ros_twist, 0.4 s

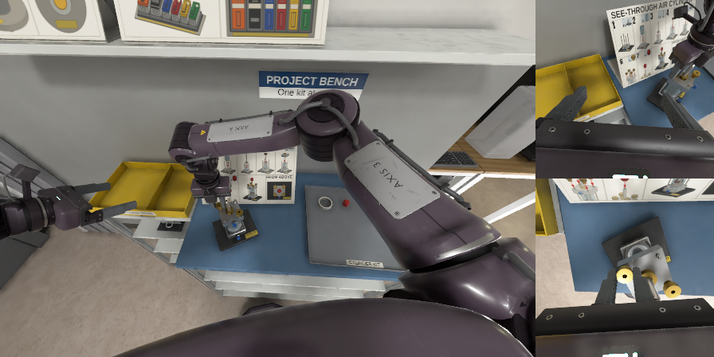R 491 92 174, 0 -1 -100, -11 -99 1, 23. L 477 332 309, 61 -54 -57, -67 -75 0, 110. Base. Camera 131 -11 704, 64 -12 -76, -19 -98 0

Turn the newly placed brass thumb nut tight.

right_twist: {linear: {x: -0.001, y: 0.001, z: 0.000}, angular: {x: 0.02, y: -0.03, z: -2.09}}
right_gripper: {position: 0.000}
left_twist: {linear: {x: 0.000, y: 0.000, z: 0.000}, angular: {x: 0.00, y: 0.00, z: 0.00}}
left_gripper: {position: 0.110}
cmd_vel: {linear: {x: 0.000, y: 0.000}, angular: {z: 0.000}}
